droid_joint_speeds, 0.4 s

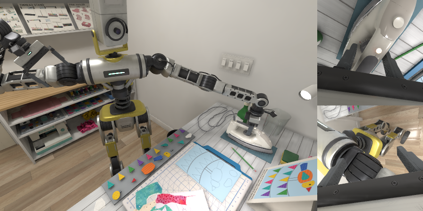R joints 137 96 -72 134 -16 105 -139, 127 -241 1264, -8 55 -83, 48 -71 -52, 110. L joints 39 61 -15 24 56 -80 -6, 328 706 855, 0 0 -100, 69 -73 0, 55. Torso joints 475. Base. Camera 832 -7 1489, -81 24 -54, 29 96 -2

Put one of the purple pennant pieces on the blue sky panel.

[0.00, 0.00, 0.00, 0.00, 0.00, 0.00, 0.00, 0.00, -0.72, 0.43, 0.27, 1.18, 0.47, -0.41, -0.24, 0.50, 0.000, 0.000, 0.000, 0.000]
